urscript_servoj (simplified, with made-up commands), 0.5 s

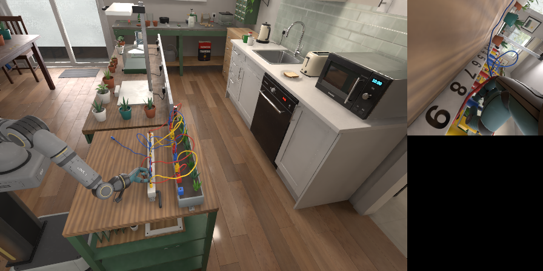R joints 31 66 3 80 -75 -63 -44, 640 -123 855, 95 -7 -31, 9 99 5, 1, tips 13 29 90, 15 48 92, 5 38 53. Torso joints 562. Base. Camera 696 -751 1595, 21 75 -63, 97 -22 6
servoj([0.5337, 1.1527, 0.0490, 1.4044, -1.3105, -1.0952, -0.7731])
rq_move(252)
set_thumb([0.013, 0.029, 0.090])
set_index([0.015, 0.048, 0.092])
set_middle([0.005, 0.038, 0.053])
set_torso([0.562])
set_base([0.000, 0.000, 0.0000])

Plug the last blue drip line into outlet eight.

servoj([0.5323, 1.1475, 0.0470, 1.4133, -1.3105, -1.0913, -0.7779])
rq_move(255)
set_thumb([0.018, 0.052, 0.075])
set_index([0.020, 0.026, 0.075])
set_torso([0.561])
set_base([0.000, 0.000, -0.0001])
